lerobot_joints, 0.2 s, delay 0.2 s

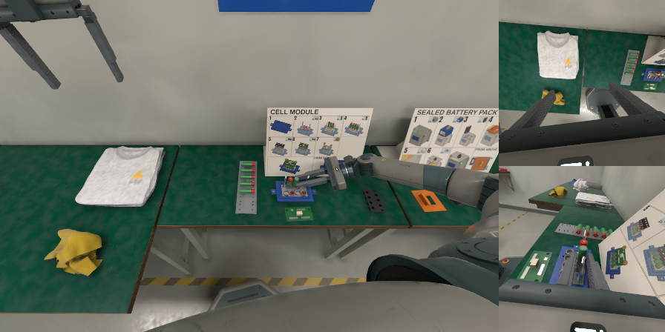R joints 32 66 -69 86 -28 48 -113, 511 -312 859, 20 88 -43, 98 -22 0, 24. L joints 120 38 -102 86 112 -98 47, 637 258 1300, 0 0 -100, 0 -100 0, 128. Torso joints 816. Base. Camera 129 -18 1534, 59 -13 -79, -22 -98 0
{"right_j1.pos": 32.5, "right_j2.pos": 65.5, "right_j3.pos": -68.7, "right_j4.pos": 86.1, "right_j5.pos": -27.7, "right_j6.pos": 48.0, "right_j7.pos": -112.8, "right_grip.pos": 19, "left_j1.pos": 119.6, "left_j2.pos": 38.3, "left_j3.pos": -102.2, "left_j4.pos": 86.0, "left_j5.pos": 112.4, "left_j6.pos": -98.1, "left_j7.pos": 46.9, "left_grip.pos": 100, "t1.pos": 816.2, "forward.pos": 0.0, "left.pos": 0.0, "turn_left.pos": 0.0}

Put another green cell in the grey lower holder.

{"right_j1.pos": 36.8, "right_j2.pos": 74.5, "right_j3.pos": -72.6, "right_j4.pos": 98.3, "right_j5.pos": -21.3, "right_j6.pos": 39.0, "right_j7.pos": -92.8, "right_grip.pos": 19, "left_j1.pos": 119.6, "left_j2.pos": 38.3, "left_j3.pos": -102.2, "left_j4.pos": 86.0, "left_j5.pos": 112.4, "left_j6.pos": -98.2, "left_j7.pos": 46.9, "left_grip.pos": 100, "t1.pos": 815.7, "forward.pos": 0.0, "left.pos": 0.1, "turn_left.pos": 0.0}
